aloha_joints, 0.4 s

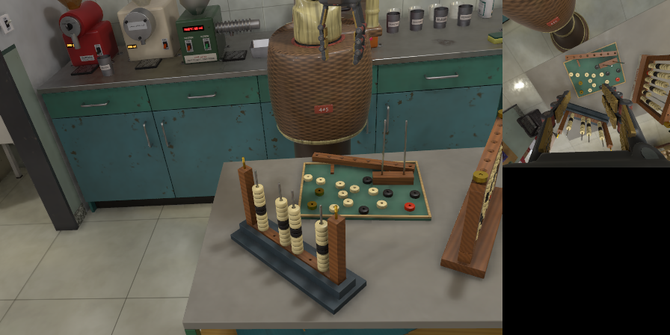R joints -4 0 18 111 -1 51 28, 484 32 400, -1 -1 -100, 41 91 -1, 68. Torso joints 417. Base. Camera 1549 -78 781, -83 -12 -54, -6 99 -12
[-0.072, 0.002, 0.316, 1.946, -0.009, 0.888, 0.497, 0.52, 0.417, 0.000, 0.000, 0.000]

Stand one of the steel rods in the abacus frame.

[-0.202, 0.085, 0.398, 1.951, 0.006, 0.710, 0.802, 0.33, 0.417, 0.000, 0.000, 0.000]
